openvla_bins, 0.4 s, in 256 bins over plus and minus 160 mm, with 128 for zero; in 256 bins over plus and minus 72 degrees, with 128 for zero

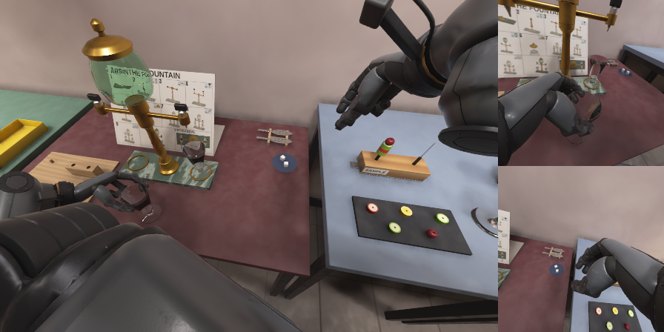R 167 -88 345, -29 49 82, 45 -69 57, 24, tips 17 26 124, 25 67 125, 6 67 125, -13 41 67. L -320 87 564, 70 53 49, -15 77 -62, 55, tips 16 -11 124, 27 -84 125, 6 -81 125, -13 -40 60. Camera 601, 0 -63 -78

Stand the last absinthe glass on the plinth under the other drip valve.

128 128 128 128 128 128 64 128 128 128 128 128 128 128 128 128 128 128 128 124 113 120 127 124 122 106 128 128 128 128 128 128 128 128 128 128 127 127
